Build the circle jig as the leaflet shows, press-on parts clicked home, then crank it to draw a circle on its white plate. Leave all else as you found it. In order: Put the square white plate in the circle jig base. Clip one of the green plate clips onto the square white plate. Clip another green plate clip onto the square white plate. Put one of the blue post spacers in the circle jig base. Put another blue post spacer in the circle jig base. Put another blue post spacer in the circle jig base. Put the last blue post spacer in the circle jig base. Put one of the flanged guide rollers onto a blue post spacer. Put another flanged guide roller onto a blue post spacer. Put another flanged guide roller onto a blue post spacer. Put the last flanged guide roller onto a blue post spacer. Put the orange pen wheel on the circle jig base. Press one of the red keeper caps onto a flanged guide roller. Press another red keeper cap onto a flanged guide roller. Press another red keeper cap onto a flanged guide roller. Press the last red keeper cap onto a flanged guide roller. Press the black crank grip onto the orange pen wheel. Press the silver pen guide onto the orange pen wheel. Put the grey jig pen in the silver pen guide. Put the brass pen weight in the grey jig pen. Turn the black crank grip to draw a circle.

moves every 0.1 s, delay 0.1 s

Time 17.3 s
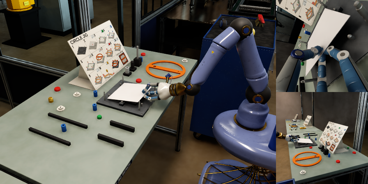C532 R511672529417537541533593483000t500491646i505503646m494504645e612587521

R501499503500498499500
R501499504500497499500
R501501503
R500503501
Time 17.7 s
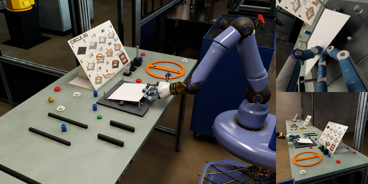C532 R511672530416537539534593484000t500491646i505503646m494504645e613586522

hold
R501501500
hold
R500500500
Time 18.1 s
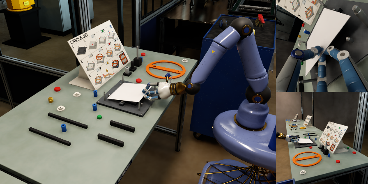C532 R511673530416537539534593484000t500491646i505504646m494504645e613587522

hold
R500502500
R500504500
R499504500
R500504500
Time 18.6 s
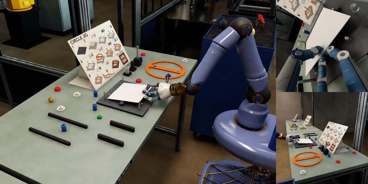C532 R511674530416537539534593484000t500491646i505504646m494504646e612587522

R500504500
R500504500
R500503501
hold
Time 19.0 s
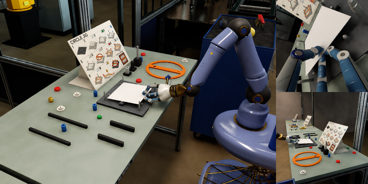C532 R511676530416537539534593484000t500491646i505504646m494504646e610588523

hold
R499500501500500500500i485490489m515491490
Rt500507496i491494493m509494494
Rt500499499i501500498m500500498
Rt500493500i508504500m493503500
Rt500492501i509504501m492504501
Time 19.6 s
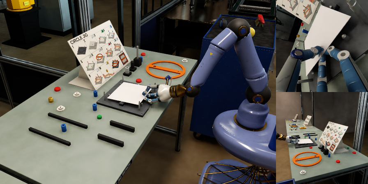C532 R511676530416537539534593484000t500491646i505504646m494505646e610588523

R500500500t500493501
Rt500497501m495502502
Rm496501501
R501499499t500501500m498500500
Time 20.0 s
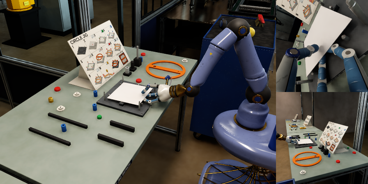C532 R511676530416537539534593484017t500483647i514509647m486509647e610588523

R506499497m500499500
R511499495
R516498493
R518495492500500498500
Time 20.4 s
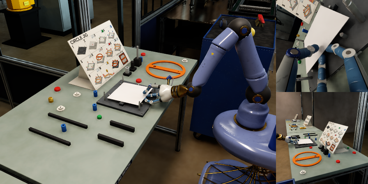C532 R514676529416537539534593484018t500483647i514509647m485509647e611587522

R517489493498500496500
R513485494497500494500
R507490496
hold
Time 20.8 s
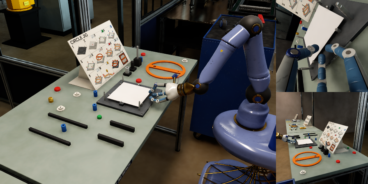C532 R521672525418542538538591482017t500483647i514509647m485508647e622583518

hold
R500499501
R501498500499501499500t500497500i502501500m498501500
R507492500493504495500t500493500i506503500m494504500
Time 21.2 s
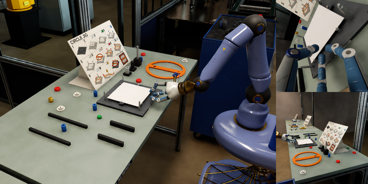C532 R521671525418543537539590482017t500483647i514509647m485508647e623582517

R514485498486506491500t500493500
R516482496484507489500i505503500
R514483496484507489500
R512483497485507489500
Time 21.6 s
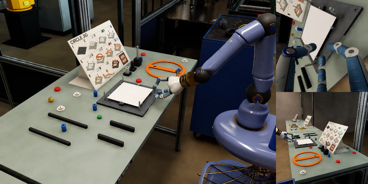C532 R527666524427558535547581464030t500477647i520511647m480512647e636580512

R513482495485509489500
R515483492484510487500
R517485490483511485500
R520486485482513483500
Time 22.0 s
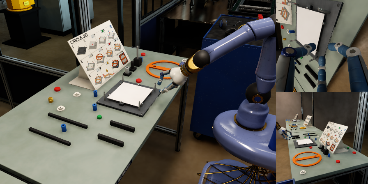C532 R533659522442576528551562441032t500476647i521512647m479512647e644579509

R521488480482515481500
R520492477483516480500
R517497476484516480500
R515500477487515481500
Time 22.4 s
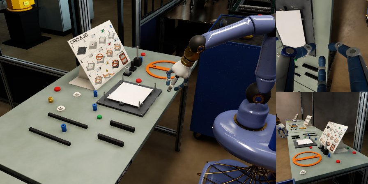C532 R541654515464592517549534420032t500476647i521512647m479512647e642579510

R513502479489514482500
R510503481491513483500
R507502487494509487500
R504501494
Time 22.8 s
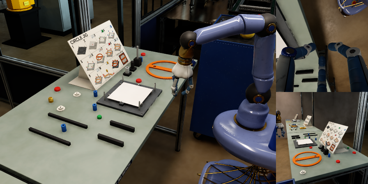C532 R548654503494600502532504405032t500476647i521512647m479512647e632580513

R502501499499501498500
R501501501500501499500
hold
R500500500
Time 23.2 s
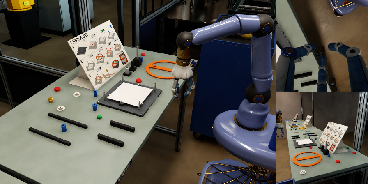C532 R550655502500600500528500404032t500476647i521512647m479512647e629581514

hold
B505503500
B511506500
B518508500
B523511500
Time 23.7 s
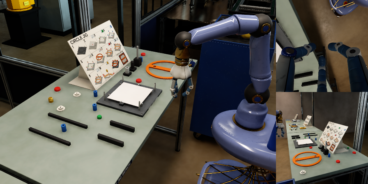C532 R548655501500600500528500404032t500476647i521512647m479512647e626581514

B528514500
B534516500
B538518500
B542519500
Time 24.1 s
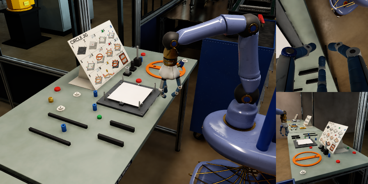C532 R536655501500600500528500404032t500476647i521512647m479512647e613581514

B545521501
B546522501
B548523500
B548523500
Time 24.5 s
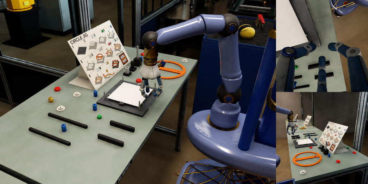C532 R512655502500600500528500404032t500476647i521512647m479512647e591581514

B547522500
B546522501
B545521501
B541519500
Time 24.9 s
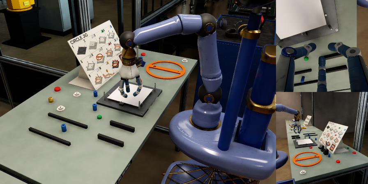C532 R489655502500600500529500404032t500476647i521512647m479512647e568581515

B537518500
B533516500
B528513500
B523510500
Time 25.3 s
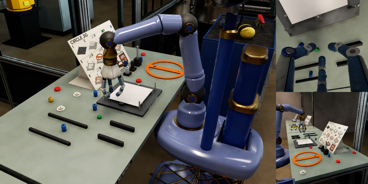C532 R470655502500600500529500404032t500476647i521512647m479512647e549581515

B517508500
B510505500
hold
hold
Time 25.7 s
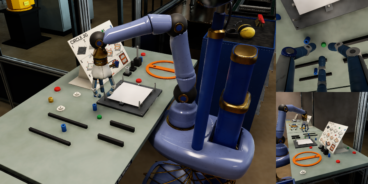C532 R462655503500600500529500404032t500476647i521512647m479512647e541581515

hold
hold
hold
hold
R497512494
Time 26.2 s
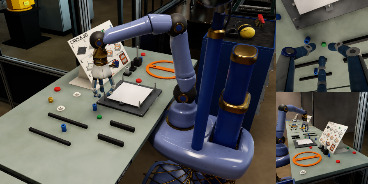C532 R461655503500600500529500404032t500476647i521512647m479512647e541581515

R493524488
R491528485
R492528485500501501500
R493526487
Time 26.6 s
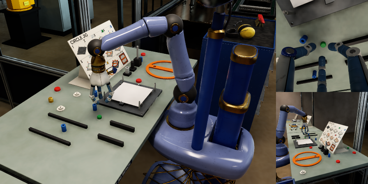C532 R459663498500600500529500404032t500476647i521512647m479512647e536582516

R494521489
R497511494
R499503498
hold
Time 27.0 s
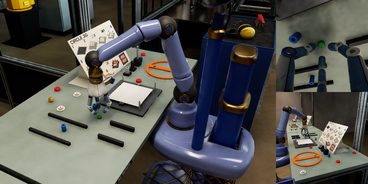C532 R456672494500600501528501404032t500476647i521512647m479512647e530584516

hold
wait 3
R500500501
hold
hold
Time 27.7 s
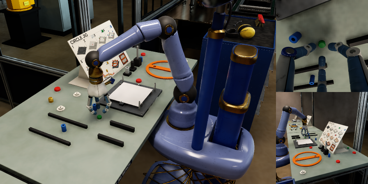C532 R456672494499600500528501404032t500476647i521512647m479512647e530584516

hold
R499509500
R499519500
R499521500
R500517500
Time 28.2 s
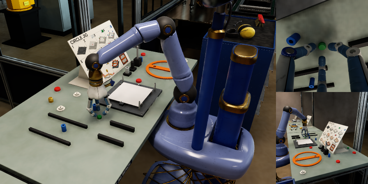C532 R456677494500600500528500404032t500476647i521512647m479512647e528585516

R500510500
hold
hold
hold
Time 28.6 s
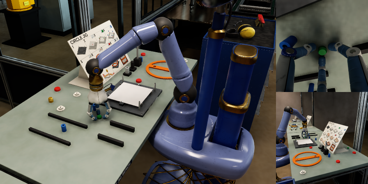C532 R456681494499600500528500404032t500476647i521512647m480512647e527585516

R501501500t500503500i497499500m502498500
Rt500505500i496497500m504497500
Rt500505500i496497500
Rt500505500i496497500m505498500
Rt500505500i496498500m505498500
Rt500505500i496498500m504498500
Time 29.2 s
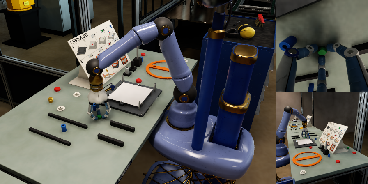C532 R456681494499600500528500404022t500481647i517510647m483509647e527585516

Rt500501500i495498500m501500500
Rt500503498i496498498m504498498
Rt500505497i493496496m508495496
hold
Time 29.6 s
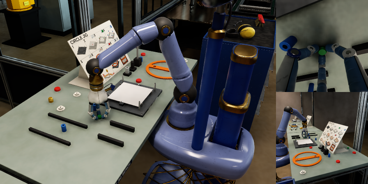C532 R456681494499600500528500404019t500483647i515509647m485509647e527585516

Rm507496497
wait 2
R501490501
R503480503
R511476510
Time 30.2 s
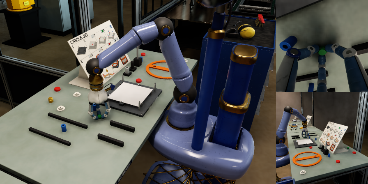C532 R456680494500600500528500404017t500484646i515508646m486508646e528585516

R520479518
R530487527500499499500
R535496532500498499500
R535499532
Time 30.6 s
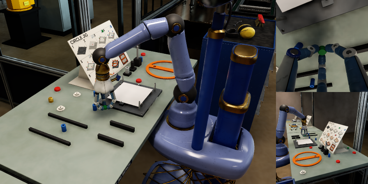C532 R465671501499600500528501404017t500484646i515508646m486508646e540581515

R533500530500499499500
R528500524
R521500519
R511500510
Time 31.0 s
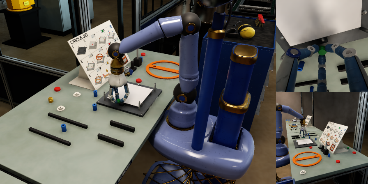C532 R479671514499600500530500405017t500484646i515508646m486508646e555579512

R504500503
hold
hold
R498501500
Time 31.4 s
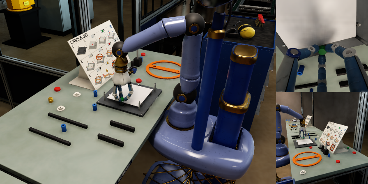C532 R482671517500600500530500405017t500484646i515508646m486508646e558579511

R498503500
R499504500
R500504499
R500505499
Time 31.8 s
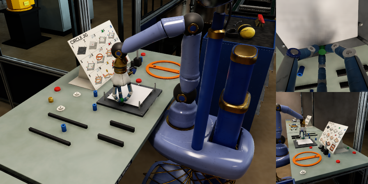C532 R482672517500600500530500405017t500484646i515508646m486508646e556579511

R500504500
R500502500
R500501500
hold
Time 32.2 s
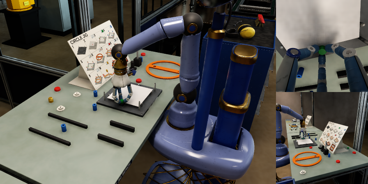C532 R481674517500600500530500405017t500484646i515508646m486508646e556579511

hold
R500502500t500506498i493496497m508495496
R500504500t500509496i488494494m512492493
R500505500t500510495i488493493m513492492
